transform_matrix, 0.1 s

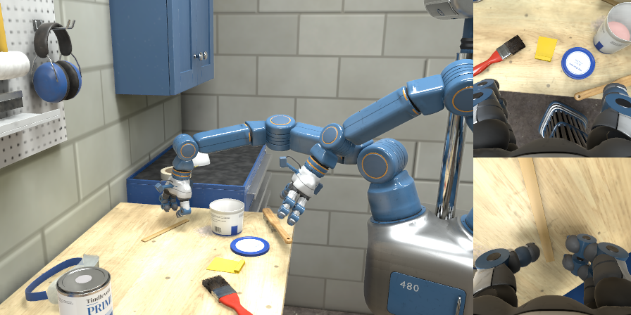R 253 -765 53, 7 -17 -98, -31 -94 14, 30, tips 0 -27 108, 15 26 109, -15 25 110. L 292 -352 173, 28 -50 -82, -87 -48 0, 115, tips 0 79 111, 15 -78 113, -15 -78 113. Camera 1312 128 616, -82 -51 -27, -53 85 0
right matrix: 0.948 -0.309 0.075 0.253 -0.294 -0.941 -0.169 -0.765 0.122 0.139 -0.983 0.053; gripper: 0.030; thumb: 0.000 -0.027 0.108; index: 0.015 0.026 0.109; middle: -0.015 0.025 0.110
left matrix: 0.396 -0.875 0.279 0.292 -0.717 -0.484 -0.501 -0.352 0.573 -0.002 -0.819 0.173; gripper: 0.115; thumb: 0.000 0.079 0.111; index: 0.015 -0.078 0.113; middle: -0.015 -0.078 0.113

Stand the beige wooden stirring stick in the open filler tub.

right matrix: 0.982 -0.187 0.042 0.247 -0.183 -0.980 -0.079 -0.765 0.056 0.070 -0.996 0.054; thumb: 0.000 -0.028 0.108; index: 0.015 0.025 0.109
left matrix: 0.396 -0.875 0.279 0.292 -0.717 -0.484 -0.501 -0.352 0.573 -0.001 -0.819 0.173; gripper: 0.114; thumb: 0.000 0.080 0.110
